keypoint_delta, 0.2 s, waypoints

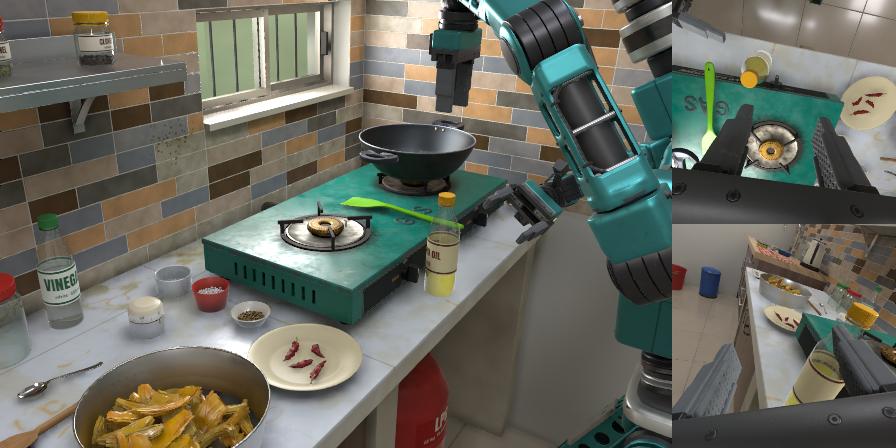R 345 456 1123, -76 7 -65, -58 -51 63, 86. L 206 214 1072, 0 100 0, -57 0 -82, 56. Camera 1428, 0 39 92, 100 -1 0

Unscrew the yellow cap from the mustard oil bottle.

R502520492474481510492490531 L504522515501500501501500501
